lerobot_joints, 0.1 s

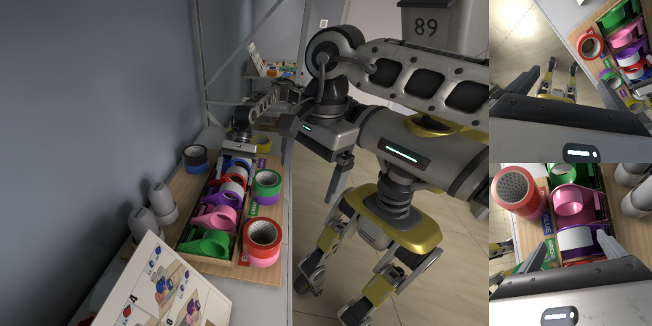R joints 97 89 -97 122 97 -56 -21, 414 -298 138, 41 39 -82, 77 -64 9, 95. L joints 130 6 -99 74 129 -97 68, 402 -22 343, 0 0 -100, 0 -100 0, 110. Torso joints 449. Base. Camera 662 192 605, -41 -70 -59, -87 50 1
{"right_j1.pos": 96.6, "right_j2.pos": 88.7, "right_j3.pos": -97.1, "right_j4.pos": 121.9, "right_j5.pos": 96.6, "right_j6.pos": -55.6, "right_j7.pos": -20.7, "right_grip.pos": 87, "left_j1.pos": 130.1, "left_j2.pos": 6.1, "left_j3.pos": -98.6, "left_j4.pos": 74.2, "left_j5.pos": 129.3, "left_j6.pos": -97.5, "left_j7.pos": 67.6, "left_grip.pos": 100, "t1.pos": 448.8, "forward.pos": 0.0, "left.pos": 0.0, "turn_left.pos": 0.0}

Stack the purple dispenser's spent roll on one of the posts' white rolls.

{"right_j1.pos": 95.7, "right_j2.pos": 88.3, "right_j3.pos": -97.6, "right_j4.pos": 121.4, "right_j5.pos": 96.1, "right_j6.pos": -54.5, "right_j7.pos": -21.2, "right_grip.pos": 87, "left_j1.pos": 130.1, "left_j2.pos": 6.1, "left_j3.pos": -98.6, "left_j4.pos": 74.1, "left_j5.pos": 129.3, "left_j6.pos": -97.5, "left_j7.pos": 67.6, "left_grip.pos": 100, "t1.pos": 448.8, "forward.pos": 0.0, "left.pos": 0.0, "turn_left.pos": 0.0}
